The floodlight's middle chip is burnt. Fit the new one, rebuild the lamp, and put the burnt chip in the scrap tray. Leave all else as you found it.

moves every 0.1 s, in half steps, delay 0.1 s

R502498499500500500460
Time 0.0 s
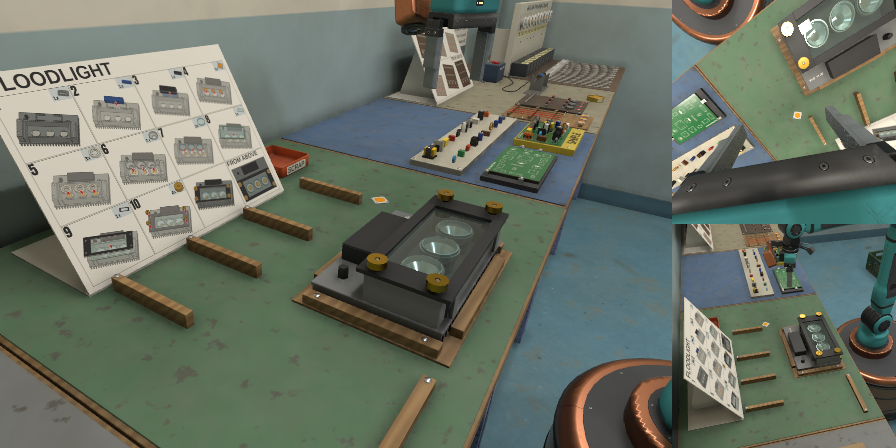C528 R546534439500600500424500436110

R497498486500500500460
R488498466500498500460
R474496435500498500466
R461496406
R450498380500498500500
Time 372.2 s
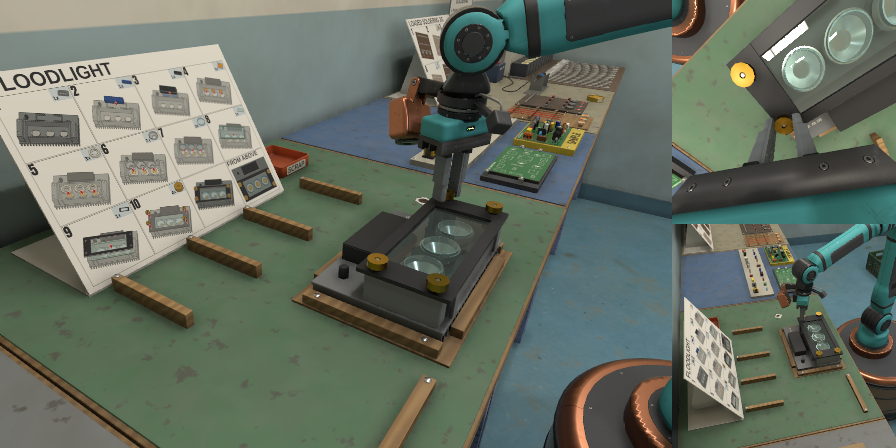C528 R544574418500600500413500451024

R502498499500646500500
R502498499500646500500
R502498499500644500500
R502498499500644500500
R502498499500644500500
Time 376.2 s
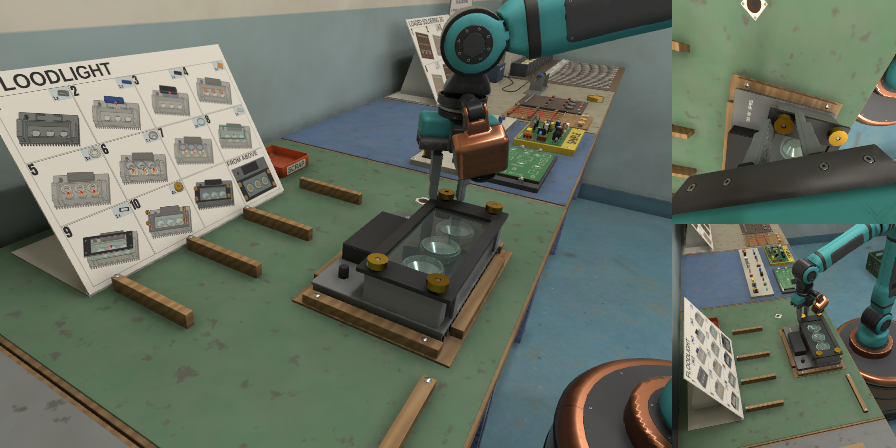C528 R544574418500600500600500504032

R502498499500354500500
R502498499500356500500
R502498499500388500500
R502498499500434500500
hold
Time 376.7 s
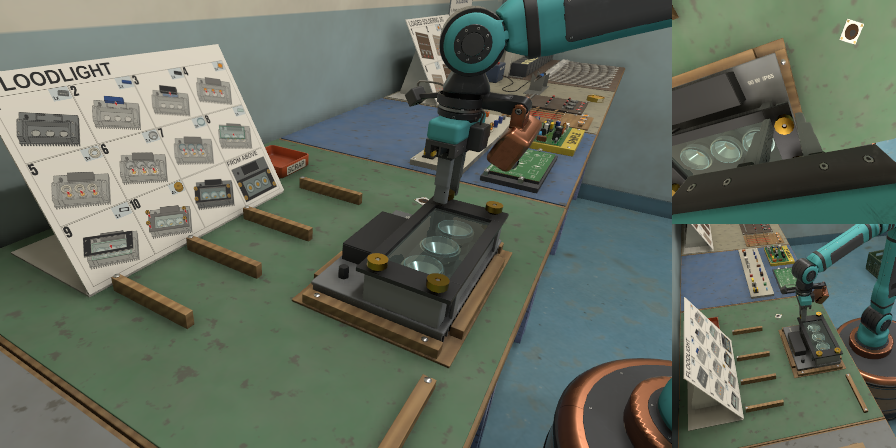C528 R544574418500600499551501586032

hold
hold
R504496501
R504496501500502500468
R504496501500508500500
R502498499500524500500
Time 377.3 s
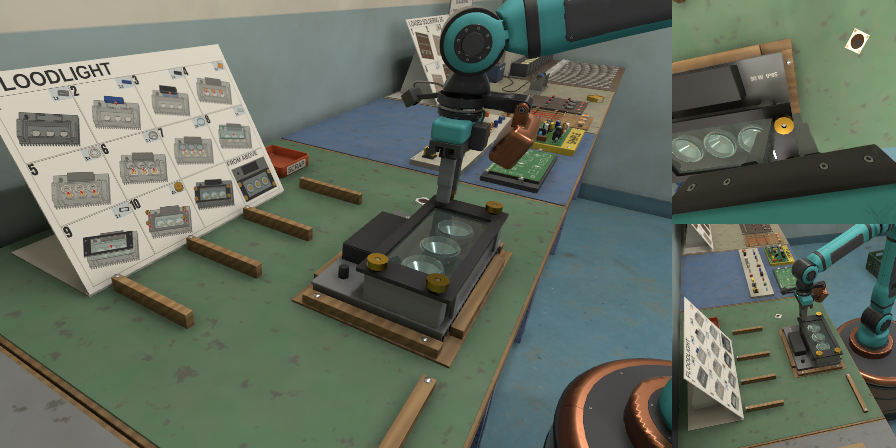C528 R544574418500600500549500587025

R502498499500564500500
R502498499500604500500
R502498499500632500500
R502498499500642500500
R502498499500644500500
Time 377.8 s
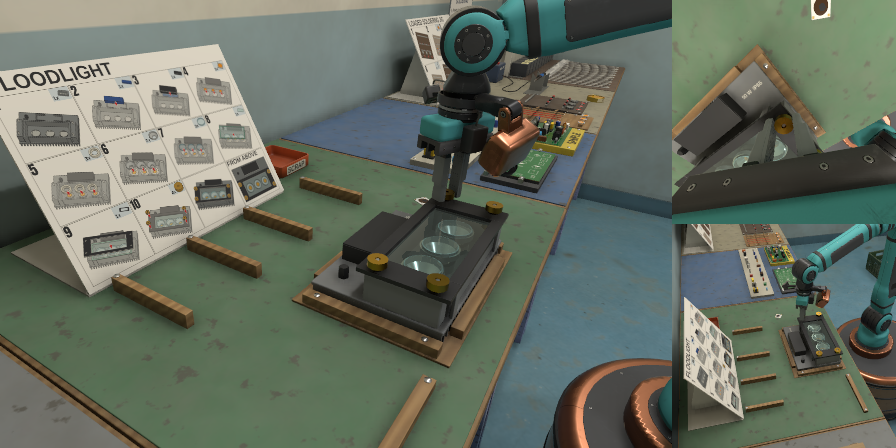C528 R544574418500600500590500544024

R502498499500644500500
R502498499500644500500
R502498499500644500500
R502498499500644500500
R502498499499644498500
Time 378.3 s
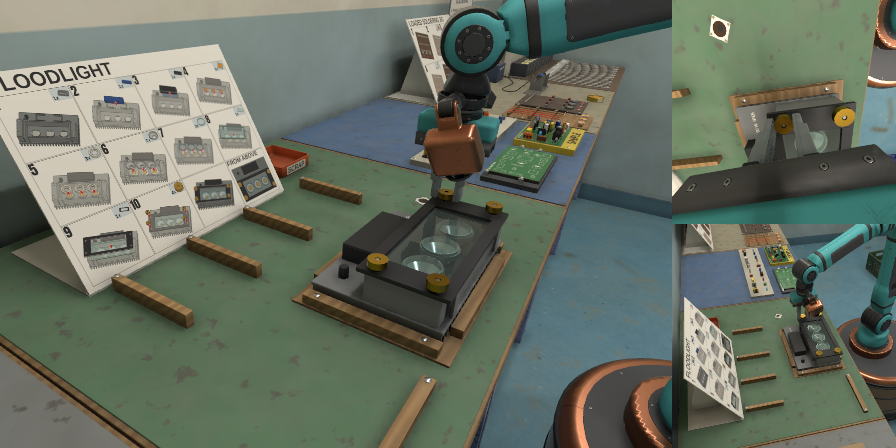C528 R544574418500600500583501445024

R502498499498644501500
R502498499498644501500
R502498499498644501500
R502498499498644501500
R502498499500646500500
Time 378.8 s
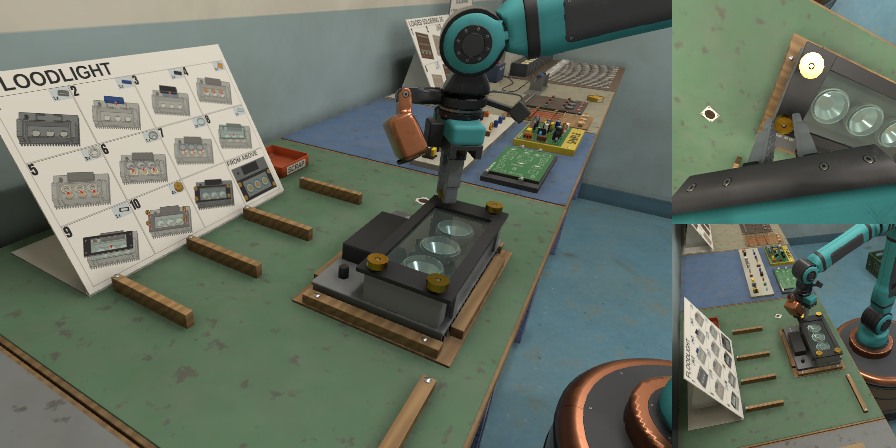C528 R544574418500600500484500401024

R502498499500646500500
R502498499500644500500
R502498499500644500500
R502498499500644500500
R502498499500644500500
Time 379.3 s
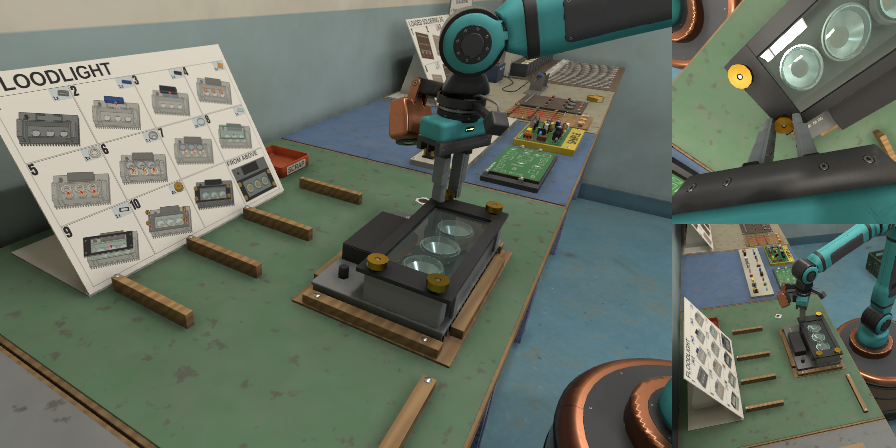C528 R544574418500600500411500455024

R502498499500644500500
R502498499500644500500
R502498499500646500500
R502498499500646500500
R502498499500644500500
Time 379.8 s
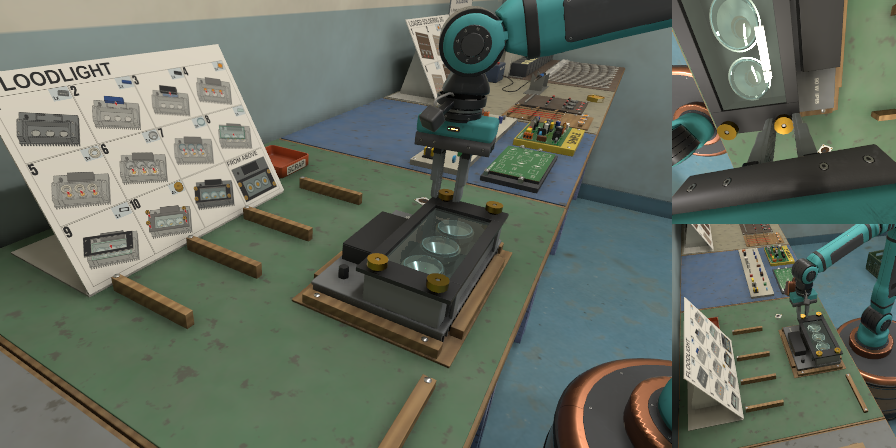C528 R544574418500600500416500555024

R502498499500644500500
R502498499500640500500
R502498499500604500500
hold
hold
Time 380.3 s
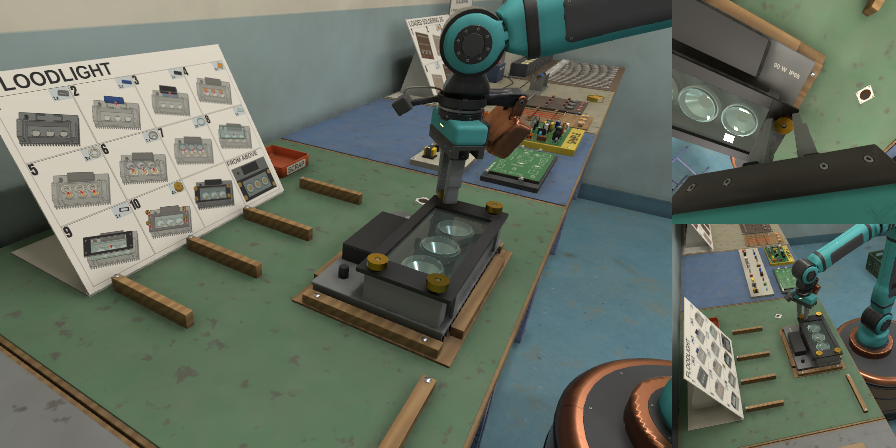C528 R544574418500600500493500600024

R502498499500506500500
hold
hold
hold
R502498499500494500510
R502498499500482500508
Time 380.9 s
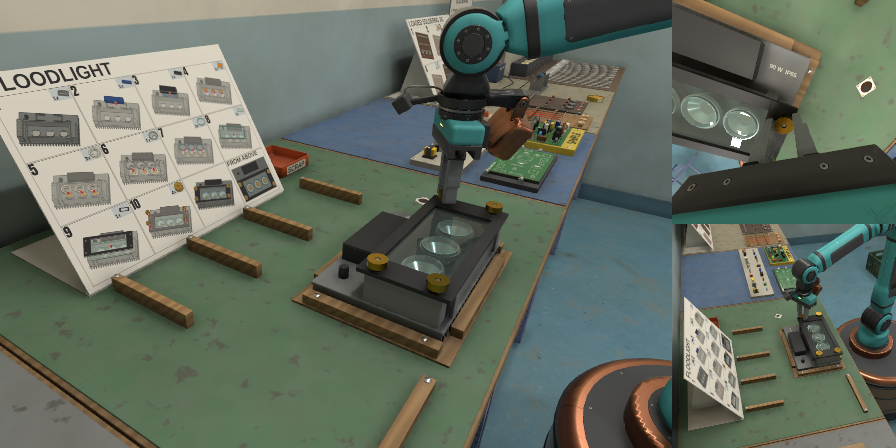C528 R544574418500600500498500600024

R502498499500444500500
R502498499500404500500
R502496499500374500500
R502496499501362502500
R504496499501358502500
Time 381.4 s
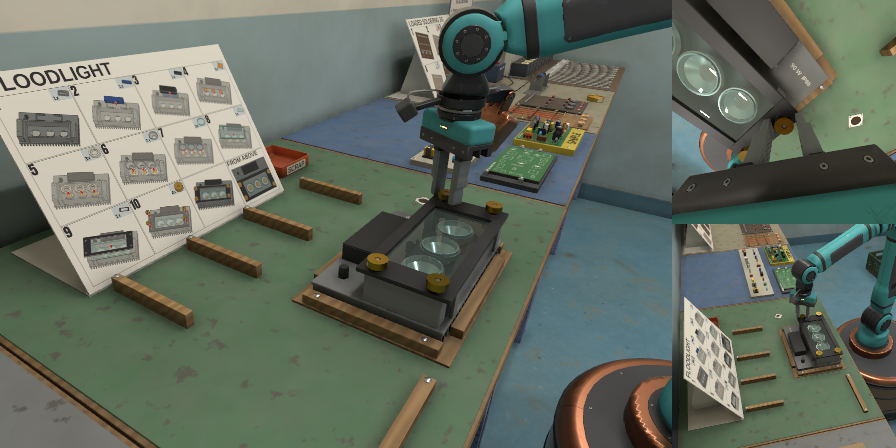C528 R544574418500600500446500584032

R504498501501358502500
R504498501500356500500
R503498501500356500500
R502498499500356500500
R502498499501358502500
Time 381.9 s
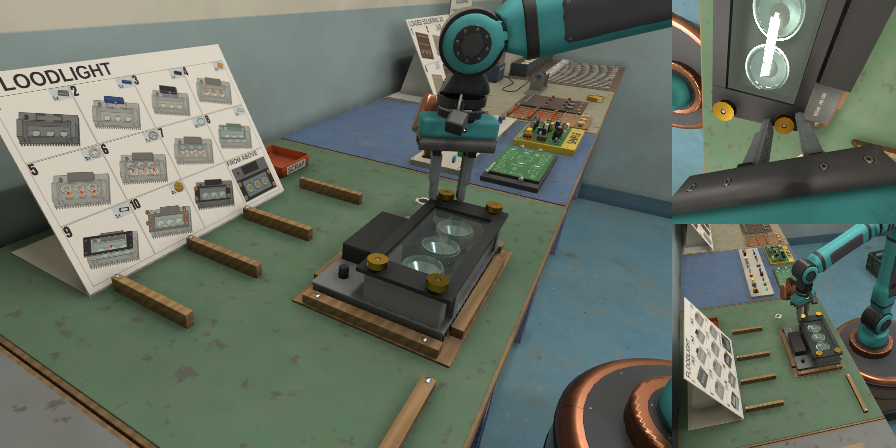C528 R544574418500600500400500497032

R502498499501358502500
R502496499501358502500
R502496499500358500500
R502496499500358500500
R503498501500356500500
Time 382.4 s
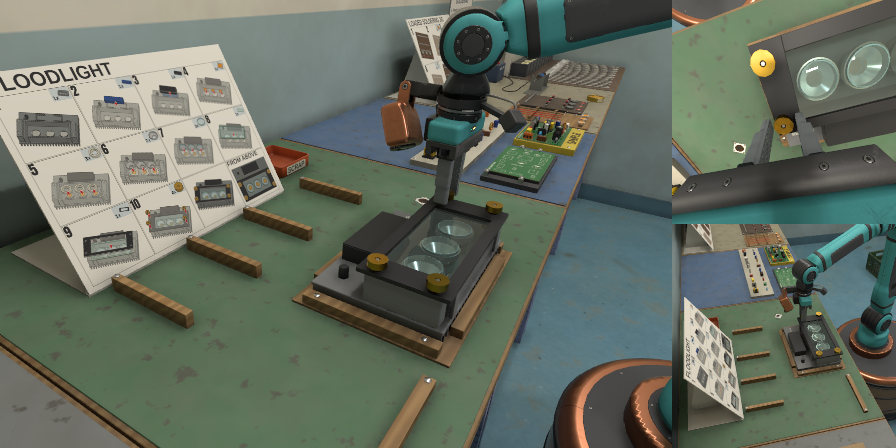C528 R544574418500600500451500413032

R503498501500356500500
R504498501498356501500
R504498499498358501500
R502498499500358500500
R502496499500366500500
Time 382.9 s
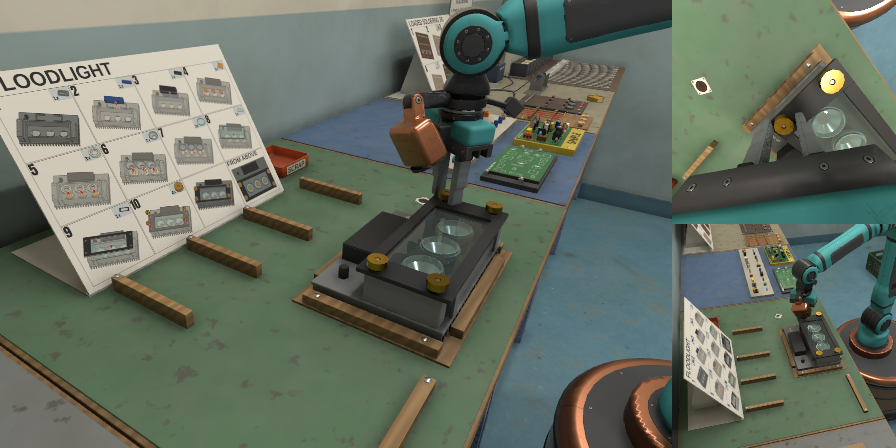C528 R544574418500600500551500414032

R502496499500404500500
R502496499500446500500
hold
hold
R503498501
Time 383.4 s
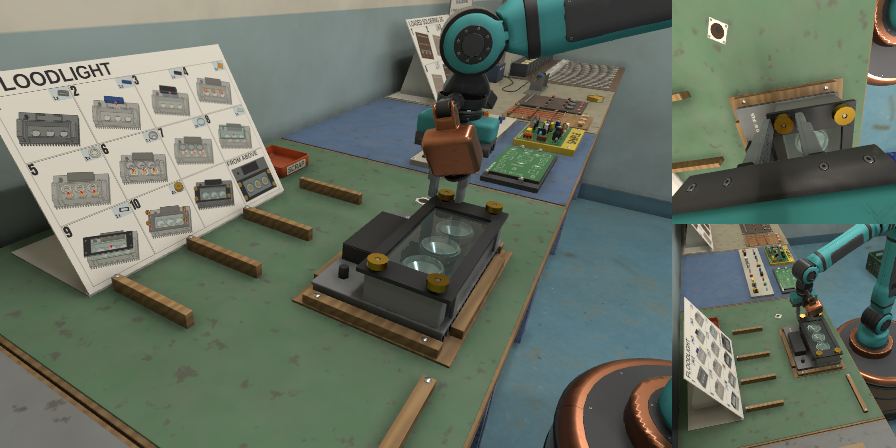C528 R544574418500600500588500452032

hold
R503498501500504500468
R504498499500510500500
R502498499500536500500
R502498499500576500500
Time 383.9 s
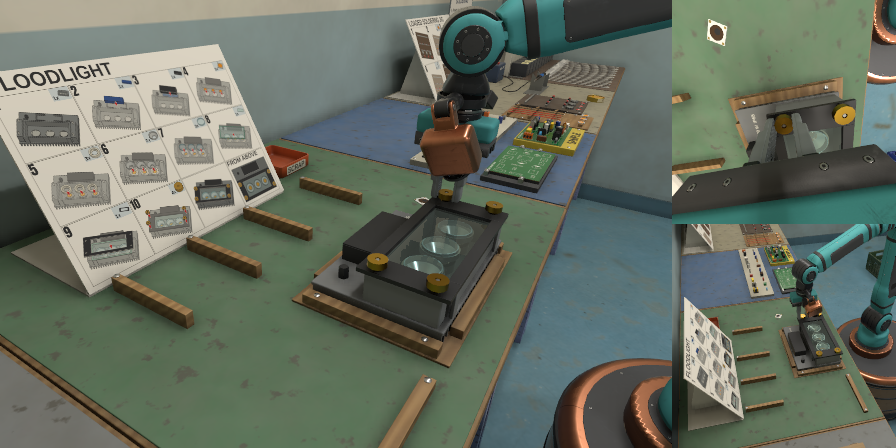C528 R544574418500600500586500449023

R502498499500610500500
R502498499500630500500
R502498499500636500500
R502498499500638500500
R502498499500640500500
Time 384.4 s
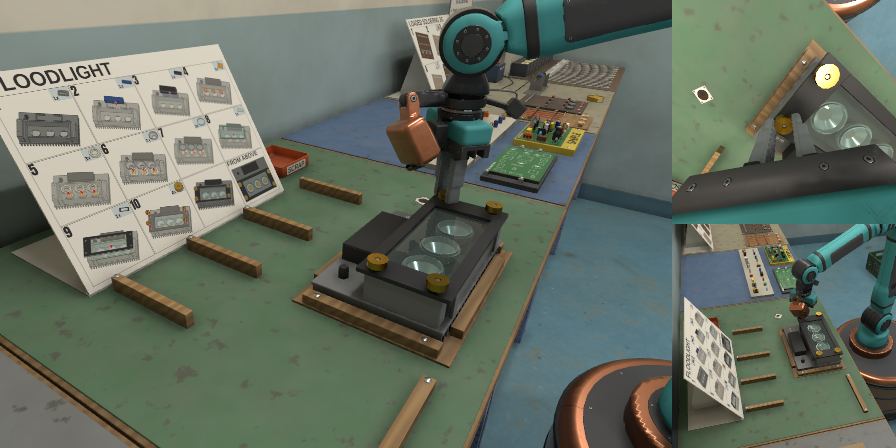C528 R544574418500600500512500401023

R502498499500640500500
R502498499500640500500
R502498499500640500500
R502498499500640500500
R502498499500638500500
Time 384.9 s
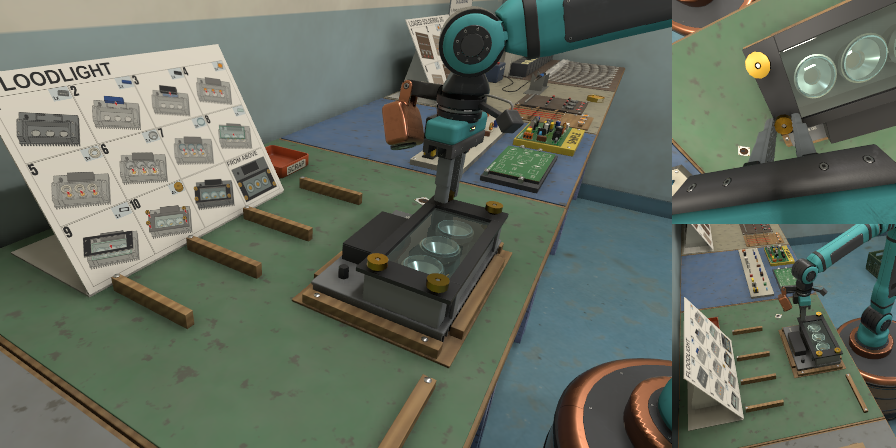C528 R544574418500600500429500430023

R502498499500638500500
R502498499500638500500
R502498499500640500500
R502498499500640500500
R502498499500640500500
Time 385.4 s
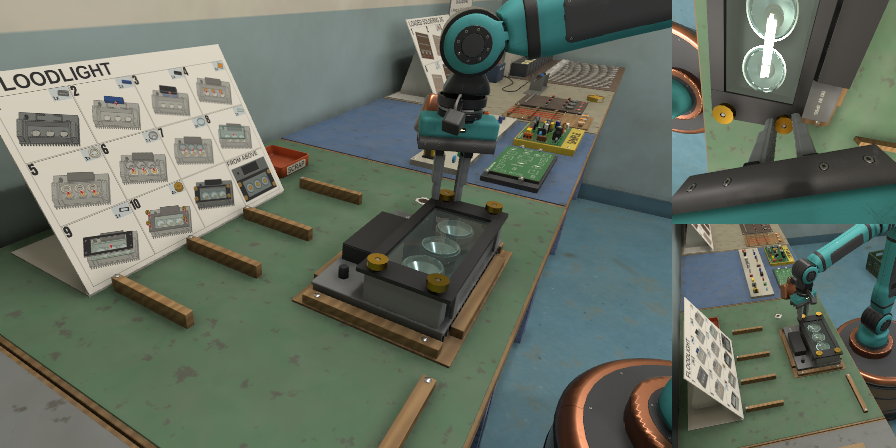C528 R544574418500600500403500522023

R502498499500640500500
R502498499500616500500
R502498499500574500500
hold
hold
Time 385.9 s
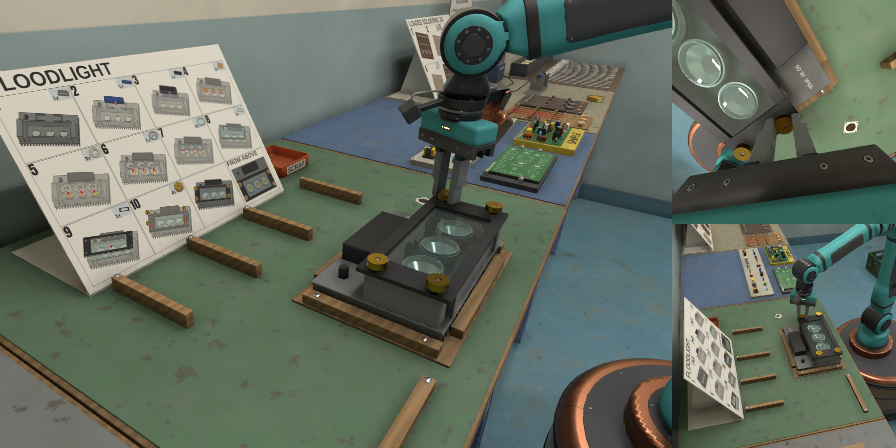C528 R544574418500600500447500585023

hold
hold
R504498499500504500513
hold
hold
R503496501
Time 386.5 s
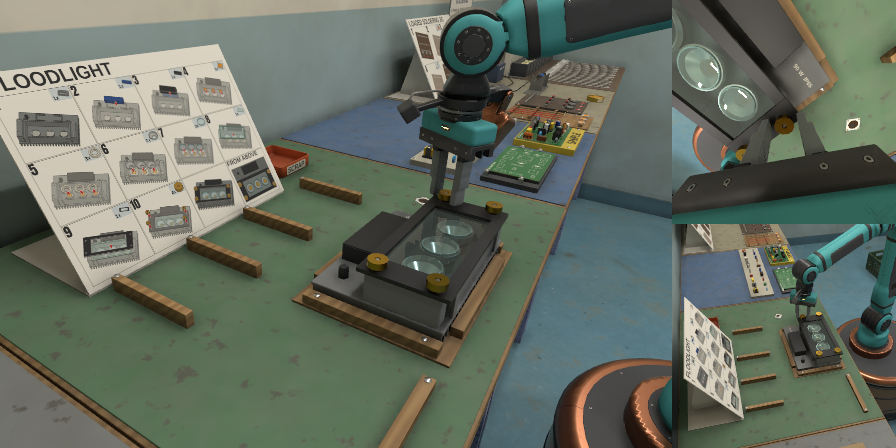C528 R544574418500600500450500586036

hold
R502490499
R502482499
R502472499
R504464505
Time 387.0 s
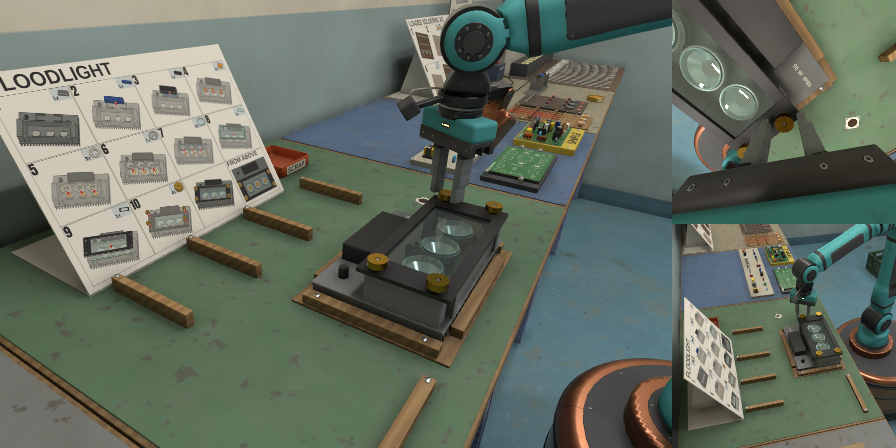C528 R544572418500600500450500587036

R507456525
R511452553500502500500
R515460594
R520474625
R523492645500502500500
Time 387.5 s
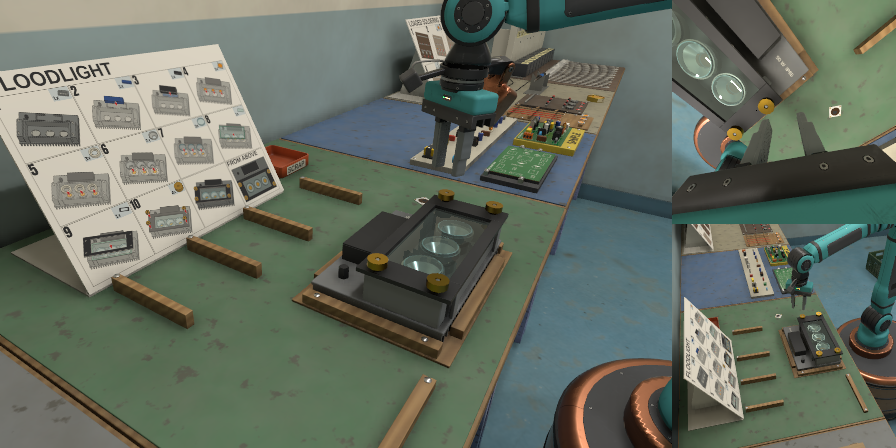C528 R546565428500600500451500587036

R524508647
R523530632
R519550610502502499500
R514564578
R510568550502504499500
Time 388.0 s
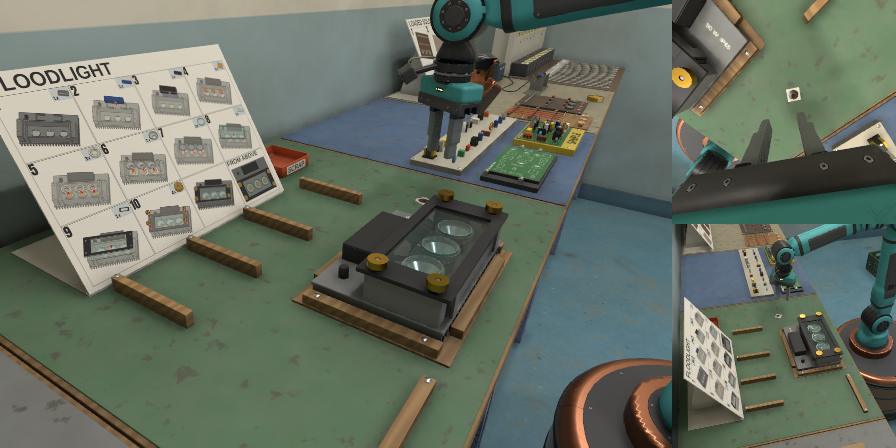C528 R549571457500600499452501588036

R507558525
R505544509
R503524503
R503512501
hold
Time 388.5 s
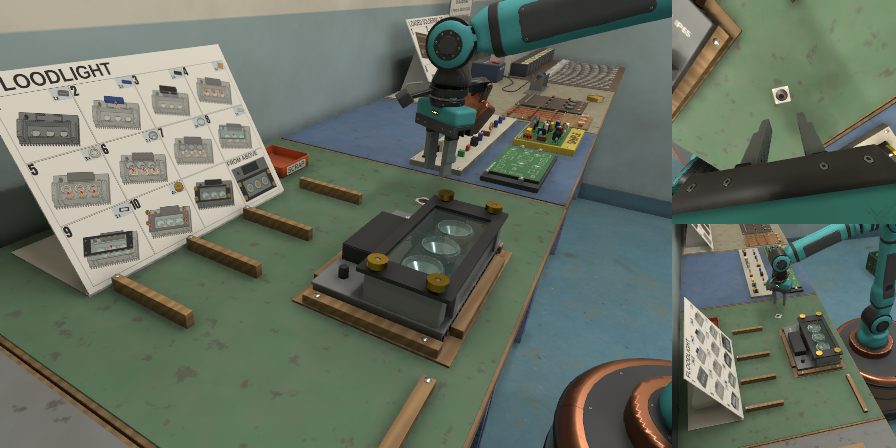C528 R550580460500600500453500588036

R502500499
hold
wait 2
R499518498500502500497
R497538499500502500497
R497558499
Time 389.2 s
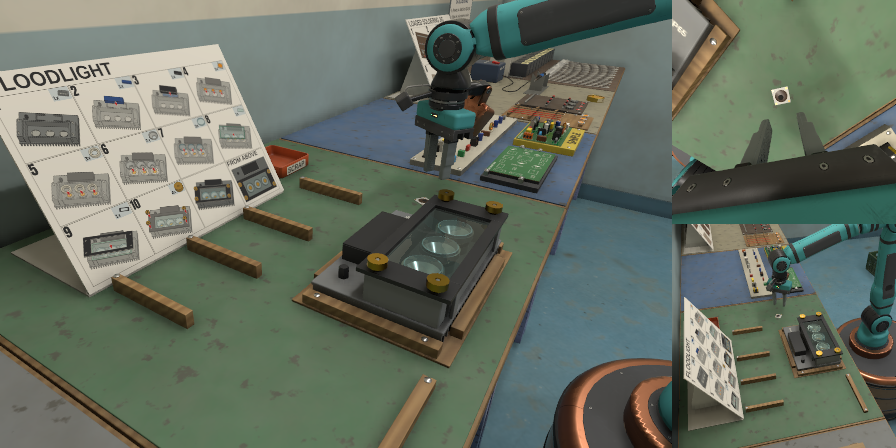C528 R549583460500600500454500589033

R499564498
R501556497
R502542499
R502524499
hold
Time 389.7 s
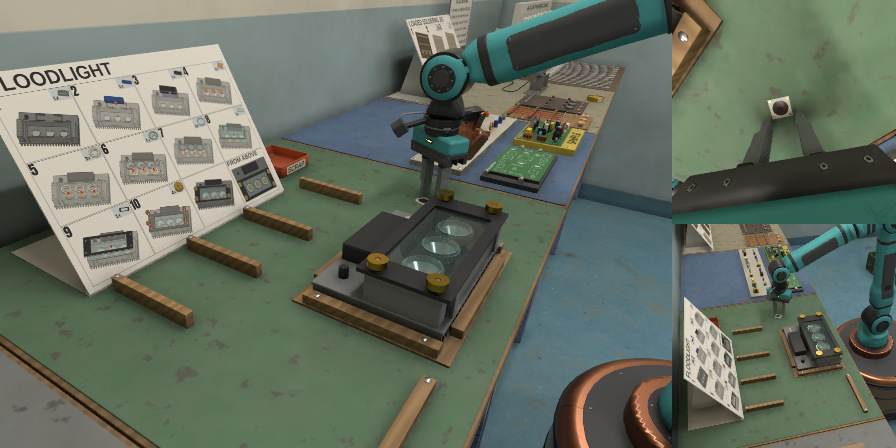C528 R549593460500600500454500589033

hold
R502500499
hold
hold
R502500499500502500492
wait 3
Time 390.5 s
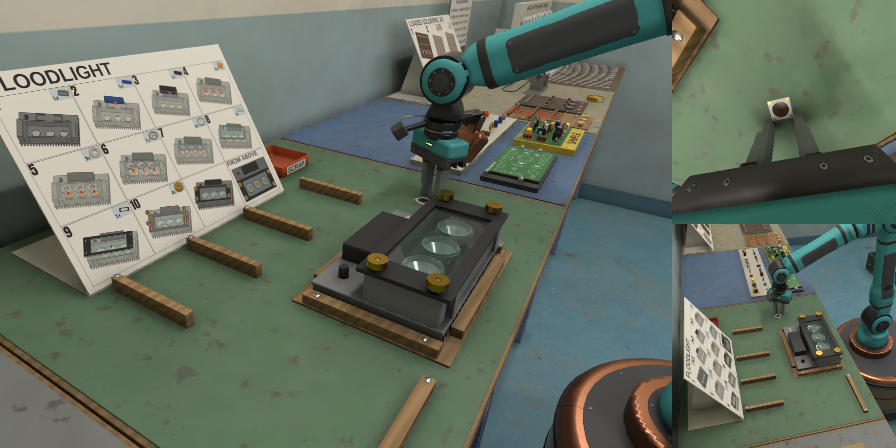C528 R549594460500600500455500589027

R502498499
hold
R502494499
R502490499
R502484499
R502476499
R502466499
